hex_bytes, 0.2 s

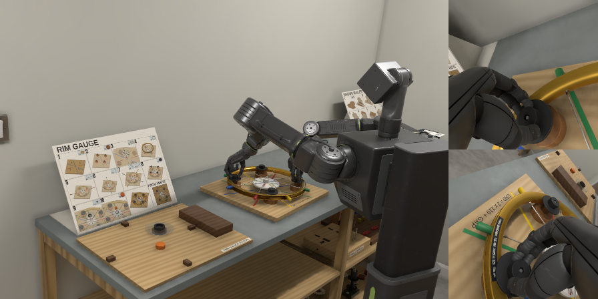R 350 711 1868, 3 100 5, -61 5 -79, 17, tips 10 23 104, 20 51 105, 5 56 105, -8 35 48, -18 34 44. L 92 711 1851, 5 100 1, 100 -5 -4, 18, tips 13 -25 104, 20 -56 105, 5 -56 104, -8 -34 49, -18 -34 44. Base. Camera 787, 2 31 95, 100 -7 0

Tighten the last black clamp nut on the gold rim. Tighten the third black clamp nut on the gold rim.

8028037FF806834AA2F778008008008008008008008008008008008008008008007FD80C80280A7CCAA7F548057F47FF8008008008008008008017F47EC7FC7F47F9800800800
